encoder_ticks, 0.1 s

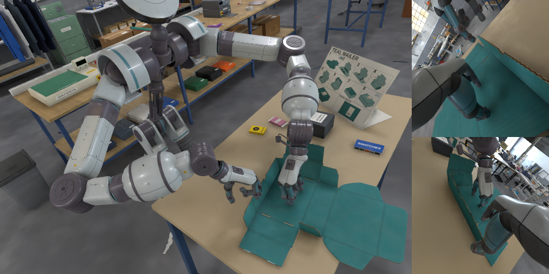R joints 62 57 -48 120 59 -62 6, 630 -186 902, 4 -4 -100, 70 71 0, 46, tips 22 12 153, 21 104 154, 8 54 93. L joints 101 33 -102 92 84 -32 -32, 740 -23 822, 26 1 -97, -8 100 -1, 45, tips 20 -6 153, 22 -90 153, 9 -54 91. Torso joints 476. Base. Camera 1049 -662 1673, -61 52 -60, 73 67 -17
2755,2692,1498,3408,2720,1339,2112,46,22,12,153,21,104,154,8,54,93,3201,2423,884,3095,3006,1684,1683,45,20,-6,153,22,-90,153,9,-54,91,476,0,0,2048

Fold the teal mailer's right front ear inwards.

2757,2690,1498,3401,2724,1339,2106,46,22,12,153,21,104,154,8,54,93,3188,2412,880,3074,3013,1689,1666,48,22,-11,153,22,-105,155,9,-54,91,474,0,0,2048
